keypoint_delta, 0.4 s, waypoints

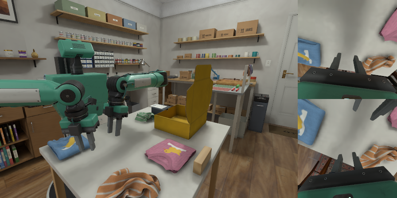R -225 294 450, 9 99 10, 100 -9 -2, 31. L -155 292 563, -9 98 -17, 81 -2 -59, 40. Base. Camera 401, 0 25 97, 100 0 0

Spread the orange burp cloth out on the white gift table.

R544501435492501479490504504 L533500443503502501491499505 B500500500
